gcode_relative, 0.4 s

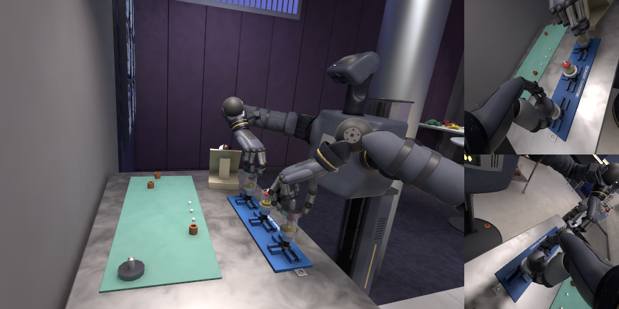R 403 -26 990, 0 0 -100, -34 94 0, 44, tips 15 15 124, 24 75 126, 6 74 125, -10 41 57, -21 40 52. L 414 239 990, 0 0 -100, -76 64 0, 43, tips 15 -17 125, 25 -74 125, 6 -76 125, -10 -43 56, -22 -42 51. Base. Camera 777 749 1281, -35 -90 -27, -94 34 8

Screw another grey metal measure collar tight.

T1 G91 G1 X0.2 Y0.0 Z-1.4 A0.1 B-0.1 C-10.7 S29.7
T1 M100 (ring) 0.1 0.8 -1.4
T1 M100 (little) -0.4 1.0 -0.7
T2 G91 G1 X-0.5 Y0.5 Z-1.5 A-0.3 B-0.3 C-8.3 S28.5
